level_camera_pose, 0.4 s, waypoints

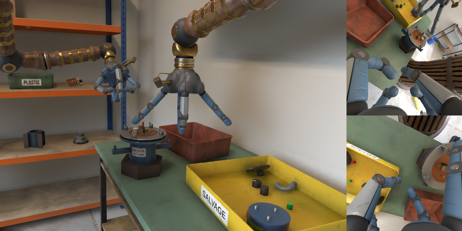R 35 219 822, 0 100 0, -5 0 100, 29, tips 0 -24 179, 144 0 159, 0 25 179, -146 0 158. L -214 182 1138, 35 65 -68, 29 -76 -58, 14, tips 0 0 178, 34 0 132, 0 -34 132, -34 0 132. Base. Camera 401, 1 22 98, 100 -4 0
R509555456500600500495500600029t500500500i500500500m500500500r500500500 L447545534535565432529424442014t500500500i500500500m500500500r500500500 B500500500

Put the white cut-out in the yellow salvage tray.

R471548468500600499464501593029t500501499i502500499 L446545534535565432529424442014t500499500
